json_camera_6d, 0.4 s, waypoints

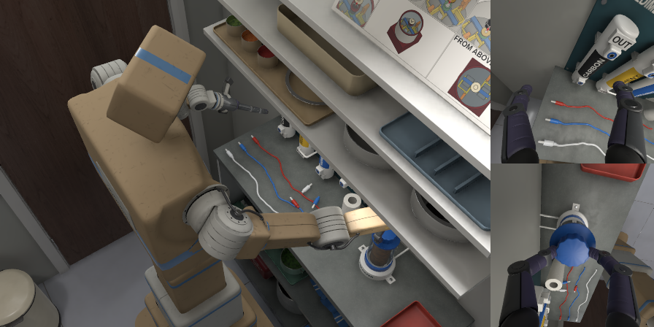R 410 200 1521, 4 60 80, -75 55 -37, 44, tips 0 -30 145, 0 30 146. L 16 -199 1860, 72 5 70, 66 28 -70, 126, tips 0 75 146, 0 -74 147. Base. Camera 1556, -4 -60 -80
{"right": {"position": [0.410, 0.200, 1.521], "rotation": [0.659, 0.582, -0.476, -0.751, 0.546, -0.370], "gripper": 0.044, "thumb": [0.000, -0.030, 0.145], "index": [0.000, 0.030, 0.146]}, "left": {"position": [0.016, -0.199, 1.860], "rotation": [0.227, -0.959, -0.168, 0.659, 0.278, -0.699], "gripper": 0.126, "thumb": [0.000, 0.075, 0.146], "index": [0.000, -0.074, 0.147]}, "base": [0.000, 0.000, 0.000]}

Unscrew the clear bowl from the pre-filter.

{"right": {"position": [0.411, 0.200, 1.520], "rotation": [0.564, 0.644, -0.517, -0.825, 0.471, -0.313], "gripper": 0.053, "thumb": [0.000, -0.036, 0.145], "index": [0.000, 0.036, 0.146]}, "left": {"position": [0.016, -0.199, 1.860], "rotation": [0.227, -0.959, -0.168, 0.659, 0.279, -0.699], "gripper": 0.126, "thumb": [0.000, 0.075, 0.146], "index": [0.000, -0.074, 0.147]}, "base": [0.000, 0.000, 0.000]}
